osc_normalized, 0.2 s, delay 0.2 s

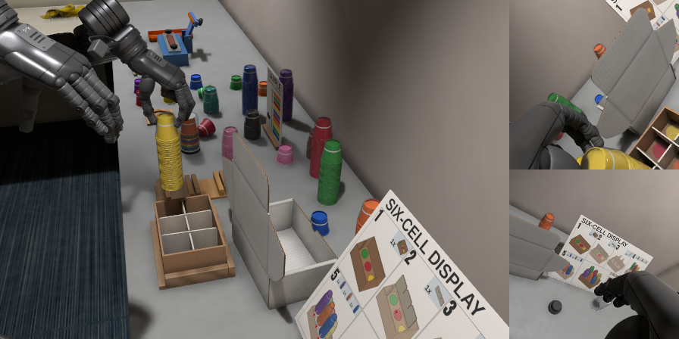R 464 -185 439, 0 0 -100, 100 0 0, 96, tips 15 -12 123, 21 106 124, 4 106 125, -13 107 122, -28 104 102. L 517 134 289, -1 -1 -100, -100 3 1, 34, tips 15 -20 124, 23 -69 125, 6 -69 125, -10 -43 56, -22 -41 51. Base. Camera 729 -765 745, -3 84 -54, 100 4 0

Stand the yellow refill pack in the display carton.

[0.001, -0.004, -0.001, 0.000, 0.000, 0.000, -1.00, 0.000, 0.000, 0.000, 0.000, 0.000, 0.000, 0.000, 0.000, 0.000, 0.000, 0.000, 0.000, 0.000, 0.000, 0.000, 0.179, -0.216, -0.066, 0.009, -0.008, 0.056, 0.59, 0.000, 0.000, 0.000, 0.000, 0.000, 0.000, 0.000, 0.000, 0.000, 0.000, 0.000, 0.000, 0.000, 0.000, 0.000, 0.000, 0.000, 0.000]
